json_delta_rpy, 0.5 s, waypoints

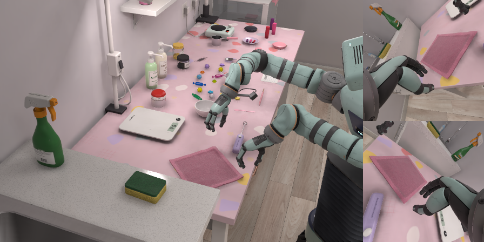R 692 -225 86, 5 1 -100, 97 26 5, 30, tips 13 18 104, 18 60 105, 3 61 105. L 692 -5 87, 4 -1 -100, -96 27 -4, 31, tips 13 -18 104, 18 -61 105, 4 -61 105. Camera 1295 818 917, -34 -76 -56, -92 40 1

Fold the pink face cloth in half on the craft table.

{"right": {"position": {"x": 7.8, "y": 27.9, "z": -52.6}, "rotation": {"roll": 7.7, "pitch": 1.2, "yaw": 2.7}, "grip": 0.40, "thumb": {"thumb_x": 0.0, "thumb_y": -0.6, "thumb_z": -0.3}, "index": {"index_x": 0.0, "index_y": 1.0, "index_z": 0.0}, "middle": {"middle_x": 0.0, "middle_y": 0.6, "middle_z": 0.2}}, "left": {"position": {"x": 2.8, "y": -44.7, "z": -54.0}, "rotation": {"roll": -7.2, "pitch": 0.9, "yaw": 1.8}, "thumb": {"thumb_x": 0.1, "thumb_y": 0.1, "thumb_z": 0.0}, "index": {"index_x": 0.0, "index_y": -1.0, "index_z": 0.0}, "middle": {"middle_x": 0.1, "middle_y": -0.2, "middle_z": 0.6}}}
